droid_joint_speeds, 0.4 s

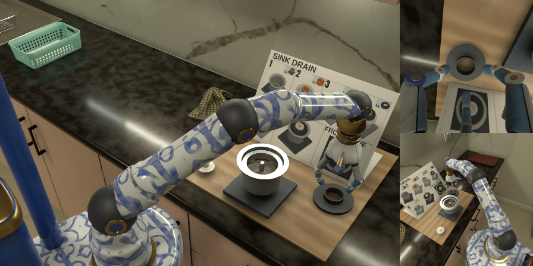R joints 24 52 11 55 -9 73 -99, 634 -197 94, 0 0 -100, 9 100 0, 68, tips 0 -42 147, 36 21 147, -37 21 147. Torso joints 526. Base. Camera -161 -618 954, 47 61 -64, 78 -63 -3

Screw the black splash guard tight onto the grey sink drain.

[0.01, 0.01, 0.02, 0.03, -0.01, -0.04, -0.07, 0.52, 0.000, 0.000, 0.000, 0.000, 0.000, 0.000, 0.000, 0.000, 0.000, 0.000, 0.000, 0.000, 0.000]
